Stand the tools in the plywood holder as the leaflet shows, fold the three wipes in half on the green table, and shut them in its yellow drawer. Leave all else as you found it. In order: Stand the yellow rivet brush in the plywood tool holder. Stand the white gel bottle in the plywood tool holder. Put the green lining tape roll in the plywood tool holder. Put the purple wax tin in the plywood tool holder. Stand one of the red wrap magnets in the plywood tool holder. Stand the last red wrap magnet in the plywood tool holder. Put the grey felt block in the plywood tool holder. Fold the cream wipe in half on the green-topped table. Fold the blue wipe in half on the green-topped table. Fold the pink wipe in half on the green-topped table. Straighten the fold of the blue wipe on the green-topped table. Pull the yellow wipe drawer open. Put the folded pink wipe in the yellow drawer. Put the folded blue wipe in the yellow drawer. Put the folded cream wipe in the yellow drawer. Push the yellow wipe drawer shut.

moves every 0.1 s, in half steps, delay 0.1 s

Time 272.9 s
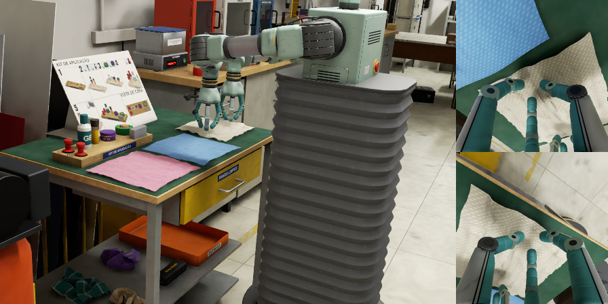C518 R512633787499600500588501452030t500477647i520511647m480511647e578565810 L489633748499600500412499548030t500523646i520489647m480489647e486554681

R519508489 L517508490
R510510494 L508508493
hold
hold
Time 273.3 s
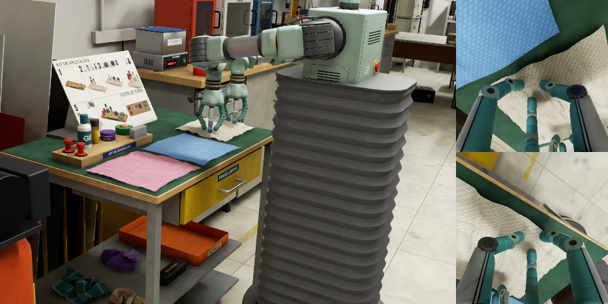C518 R515635785500600500588500452030t500477647i520511647m480511647e580566811 L492635747499600500412499548030t500523646i520489647m480489647e486555680

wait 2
Lt500510501i496502501m504503501
Lt500515503
Lt500515503i496502501m504503501
Lt500515502i495503500m505503500
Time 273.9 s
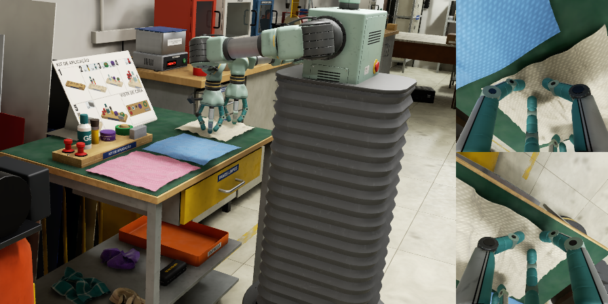C518 R515635785500600500588500452030t500477647i520511647m480511647e580566811 L492635747499600500412499548032t500531648i518490647m482490647e486555680

Lt500515501i494503499m506503499
Lt500515500i494503499
Lt500514499
Lt500512498
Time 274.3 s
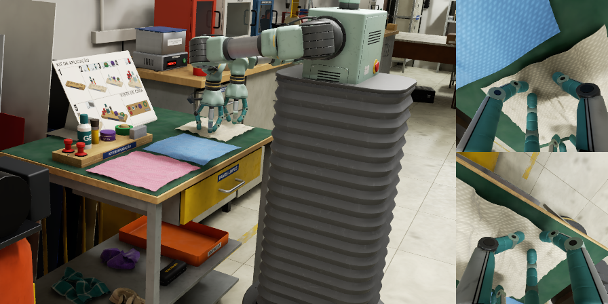C518 R515635785500600500588500452030t500477647i520511647m480511647e580566811 L492635747499600500412499548035t500550650i512493647m488493647e486555680

Lt500511498
Lt500509498
hold
hold
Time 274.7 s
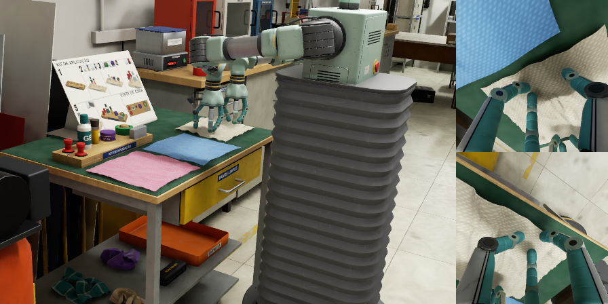C518 R515635785500600500588500452030t500477647i520511647m480511647e580566811 L492635747499600500412499548043t500565647i510494647m489494647e486555680

Rt500491500i495498501m505498501
Rt500485503
Rt500485503
Rt500485502i495497500m506497500
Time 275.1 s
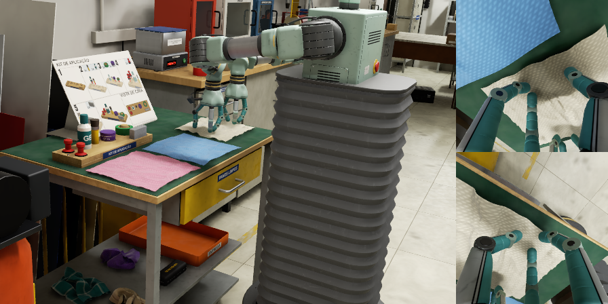C518 R515635785500600500588500452031t500470648i517510648m483510648e580566811 L492635747499600500412499548044t500567647i510494647m489494647e486555680

Rt500485501i494496499m506496499
Rt500485500m505497499
Rt500486499
Rt500488498
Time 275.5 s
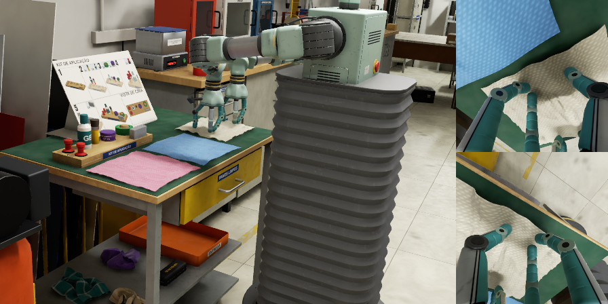C518 R515635785500600500588500452034t500451650i512507647m489507647e580566811 L492635747499600500412499548044t500567647i510494647m489494647e486555680

Rt500489498
Rt500491498
hold
hold
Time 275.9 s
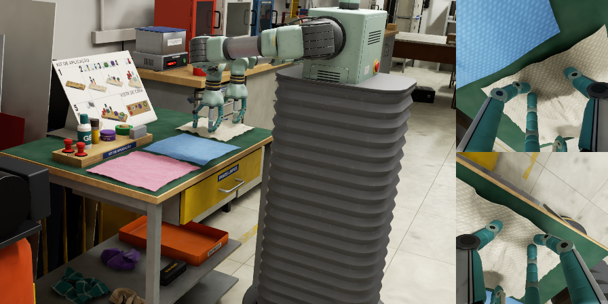C518 R515635785500600500588500452042t500437648i510506647m490506647e580566811 L492635747499600500412499548044t500567647i510494647m489494647e486555680

R501502497 L501502497
R501508497 L501510497
R501516497 L501516497
R502518496 L501520497
